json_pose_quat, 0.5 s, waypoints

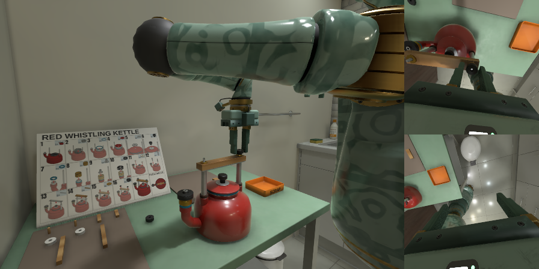R 381 -297 410, 3 0 -100, -1 -100 0, 110. L 363 172 223, 0 1 -100, -5 -100 -1, 33. Base. Camera -42 570 345, 83 -54 -13, -54 -84 0
{"right": {"position": [0.381, -0.297, 0.410], "rotation": [0.002, -1.000, 0.004, -0.013], "gripper": 0.110}, "left": {"position": [0.363, 0.172, 0.223], "rotation": [0.003, -1.000, 0.026, 0.001], "gripper": 0.033}, "base": [0.000, 0.000, 0.000]}

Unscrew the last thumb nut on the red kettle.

{"left": {"position": [0.363, 0.171, 0.223], "rotation": [-0.003, -0.833, 0.553, 0.003]}}
